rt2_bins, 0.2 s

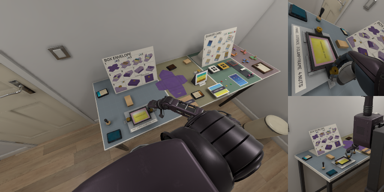R 352 -231 38, -1 0 -100, 85 53 -1, 18, tips 11 25 104, 20 56 105, 5 56 105, -8 34 48, -18 34 43. Base. Head -29 57. Camera 111 -39 712, 47 -25 -84, -48 -88 0

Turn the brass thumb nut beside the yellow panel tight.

0 128 127 128 128 127 44 244 127 127 129 129 129 129 128 130 129 128 128 128 128 128 128 128 128 128 128 128
